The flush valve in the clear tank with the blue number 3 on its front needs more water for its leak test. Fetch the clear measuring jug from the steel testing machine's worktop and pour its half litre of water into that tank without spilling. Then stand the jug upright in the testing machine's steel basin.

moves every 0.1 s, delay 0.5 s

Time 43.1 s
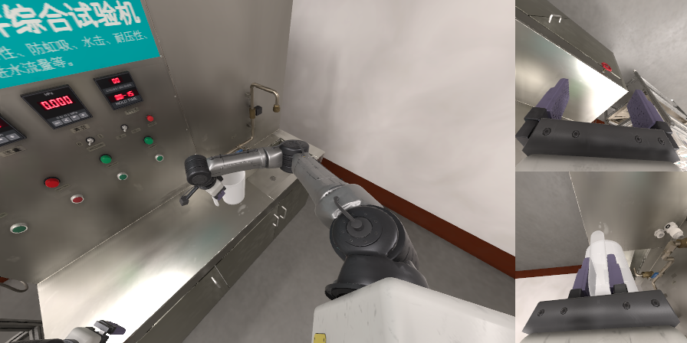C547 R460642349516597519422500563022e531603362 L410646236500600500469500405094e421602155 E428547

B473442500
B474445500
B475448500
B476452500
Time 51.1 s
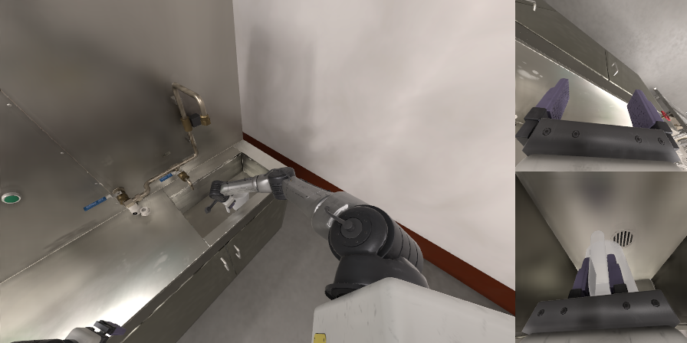C547 R461707377517597519423501564022e523625350 L410646236500600500469500405094e421602155 E428547

hold
hold
R499498500500500500524
R497487498
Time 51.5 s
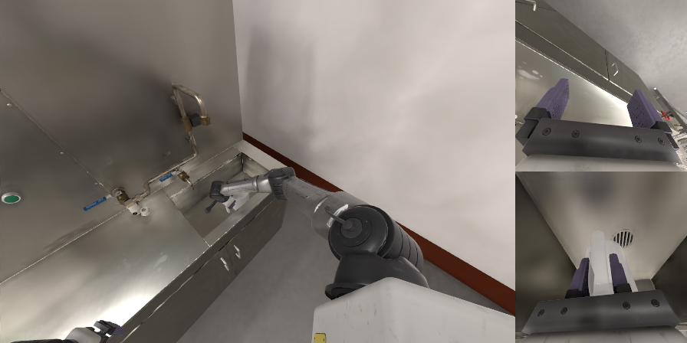C547 R461707377517597519423501564033e524625350 L410646236500600500469500405094e421602155 E428547

R495474495500500500540
R495460493500500500540
R495452492500500500540
R498447492500501500539
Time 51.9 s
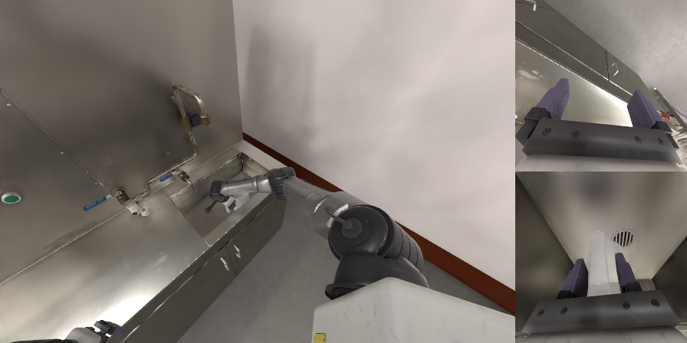C547 R461707377517597519423501564044e524625349 L410646236500600500469500405094e421602155 E428547

R501446490e513476515
R505451479
R506459467
R506467457
